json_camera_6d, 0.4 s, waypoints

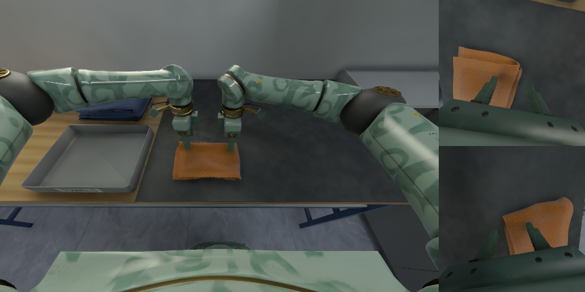R 39 -17 538, -1 68 73, -1 73 -68, 60. L -111 -24 543, 1 68 73, 0 -73 68, 60. Base. Head 0 55. Camera 474, 0 -57 -82
{"right": {"position": [0.039, -0.017, 0.538], "rotation": [1.000, 0.009, 0.002, -0.005, 0.729, -0.685], "gripper": 0.060}, "left": {"position": [-0.111, -0.024, 0.543], "rotation": [-1.000, 0.003, 0.008, 0.003, -0.729, 0.684], "gripper": 0.060}, "base": [0.000, 0.000, 0.000], "head": [-0.001, 0.959]}

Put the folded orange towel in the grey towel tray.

{"right": {"position": [0.039, -0.006, 0.555], "rotation": [1.000, 0.009, 0.002, -0.005, 0.730, -0.684], "gripper": 0.060}, "left": {"position": [-0.111, -0.013, 0.560], "rotation": [-1.000, 0.003, 0.008, 0.003, -0.730, 0.683], "gripper": 0.060}, "base": [0.000, 0.000, 0.000], "head": [-0.002, 0.959]}
